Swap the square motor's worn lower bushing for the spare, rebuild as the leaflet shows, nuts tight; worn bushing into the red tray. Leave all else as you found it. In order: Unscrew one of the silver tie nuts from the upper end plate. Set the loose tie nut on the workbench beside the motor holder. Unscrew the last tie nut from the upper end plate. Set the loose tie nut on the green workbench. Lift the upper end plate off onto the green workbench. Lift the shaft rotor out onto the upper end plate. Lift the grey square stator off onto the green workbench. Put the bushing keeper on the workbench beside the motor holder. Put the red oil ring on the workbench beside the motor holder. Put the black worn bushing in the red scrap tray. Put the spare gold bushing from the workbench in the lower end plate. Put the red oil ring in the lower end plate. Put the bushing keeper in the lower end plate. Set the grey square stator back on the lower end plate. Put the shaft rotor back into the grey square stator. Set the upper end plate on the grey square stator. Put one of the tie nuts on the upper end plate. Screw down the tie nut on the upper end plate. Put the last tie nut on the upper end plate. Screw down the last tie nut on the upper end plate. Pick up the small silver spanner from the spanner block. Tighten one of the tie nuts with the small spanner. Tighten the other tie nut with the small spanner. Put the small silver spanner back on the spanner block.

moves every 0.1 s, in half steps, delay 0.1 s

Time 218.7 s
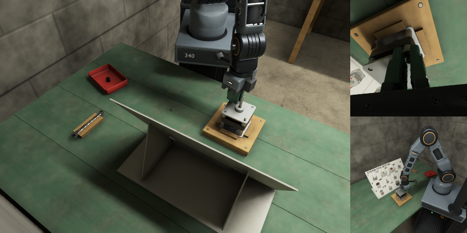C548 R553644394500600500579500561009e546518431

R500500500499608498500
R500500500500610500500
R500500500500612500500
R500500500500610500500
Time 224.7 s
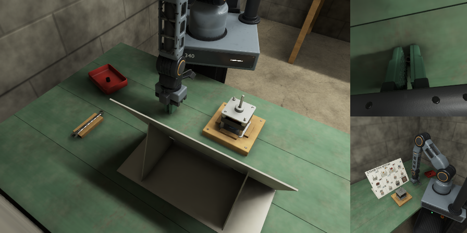C548 R503666405500600500583500444009e510533419

R526442487500452500500
R540452479500428500500
R549460475500412500500
R551464474500406500500
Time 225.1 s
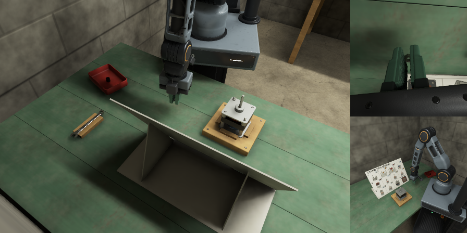C548 R508653402500600500597500476009e519523427

R551464474500404500500
R551462474500404500500
R551462474500404500500
R551464474500404500500
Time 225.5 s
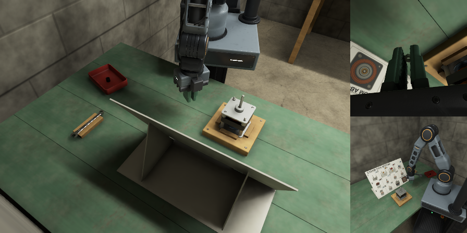C548 R519645397500600500588500547009e528518431

R551464474500404500500
R551462474500404500500
R551462472500404500500
R551464474500404500500
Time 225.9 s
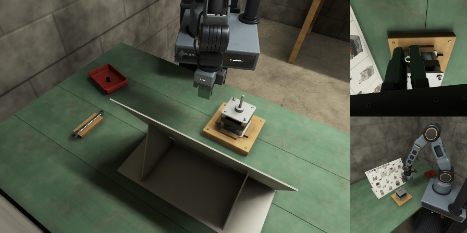C548 R531636391500600500534500594009e534515436

R551464474500404500500
R551462474502404499500
R551462474500404500500
R551464474500404500500
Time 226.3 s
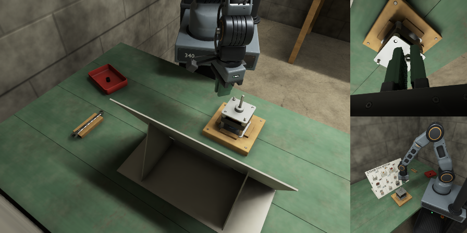C548 R542628385500600500462500592009e539513439

R549466475500404500500
R547474475500408500500
R546486478500414500500
R537510482500432500500
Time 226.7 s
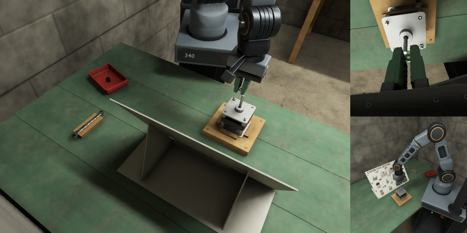C548 R553621380500600500410500543009e543513440

R524536488500454500500
R514562492500472500500
R507578496499486498500
R503570497499494498500
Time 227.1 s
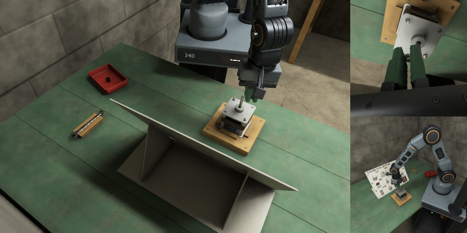C548 R559628377499600500400499506009e546517433

R500550500
R501524502
hold
R498500501
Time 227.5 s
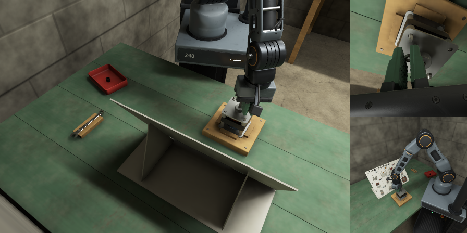C548 R560639376500600500400500503009e548522426

hold
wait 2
R499500498
R498500494
R497500490
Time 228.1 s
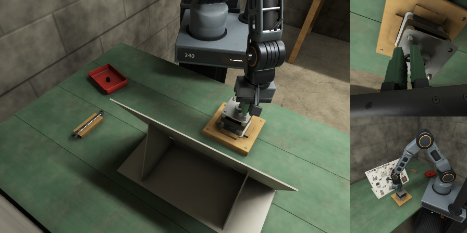C548 R559639376500600500400500503009e548522426

R495500489
R495500489
R496500491
R496500491
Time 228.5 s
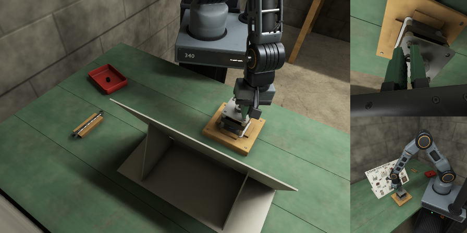C548 R558640374500600500400500503009e548523425

R496500491
R497502490
R497502490
R496504493
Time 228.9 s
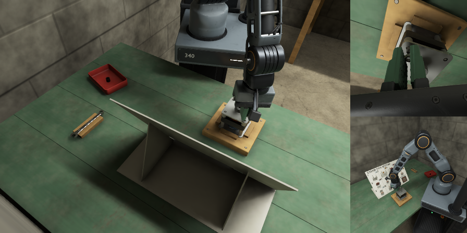C548 R558640372500600500400500503009e547523424

R497506497
R499510498
R502510499
R500512500
